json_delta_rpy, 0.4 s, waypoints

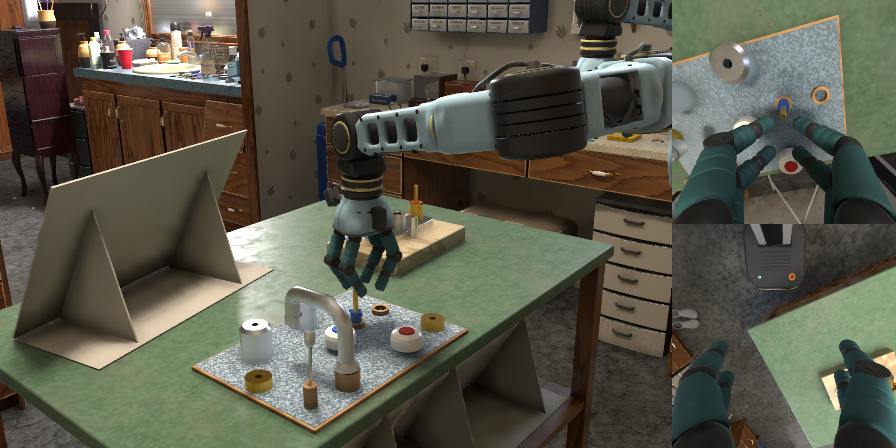R 343 61 1085, 0 0 -100, 0 100 0, 112, tips 19 -66 131, 19 66 131, -19 66 131, -19 -66 131. L 270 557 930, 0 0 -100, 15 -99 0, 18, tips 19 17 131, 19 -17 131, -19 -17 131, -19 17 131. Base. Camera -618 1008 1356, 86 -40 -32, -43 -90 -3

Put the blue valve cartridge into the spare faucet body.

{"right": {"position": {"x": -0.2, "y": -0.1, "z": 0.1}}, "left": {"position": {"x": -0.2, "y": 0.9, "z": -17.2}, "rotation": {"roll": 0.1, "pitch": 0.1, "yaw": 0.0}, "thumb": {"thumb_x": 0.0, "thumb_y": 0.3, "thumb_z": 0.0}, "index": {"index_x": 0.0, "index_y": 0.2, "index_z": 0.0}, "middle": {"middle_x": 0.0, "middle_y": -0.1, "middle_z": 0.2}, "ring": {"ring_x": 0.0, "ring_y": -0.1, "ring_z": 0.8}}, "base": {"forward": -0.2, "left": 0.1, "turn_left": 0.0}}
